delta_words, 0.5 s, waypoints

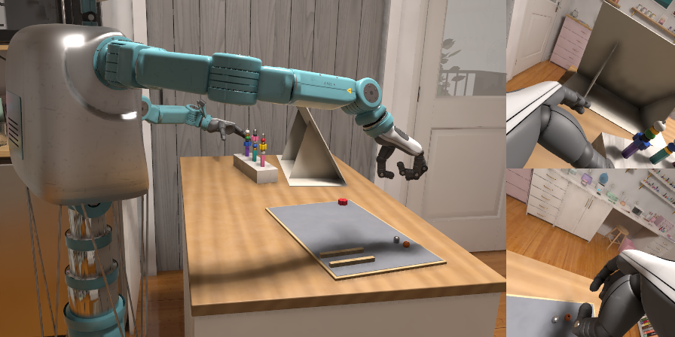R 334 302 1008, 2 99 17, 98 1 -18, 12, tips 18 28 106, 18 66 108, 6 43 74. L -56 368 1757, 48 37 -80, -82 -12 -55, 96, tips 15 12 123, 21 -106 124, 4 -106 125. Base. Camera 463, 0 27 96, 100 -2 0

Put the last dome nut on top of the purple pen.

R right 8 down 125 near 9 tipaway 0 open 1t500500500i500500500m500500500 L right 0t500500500 B500500500
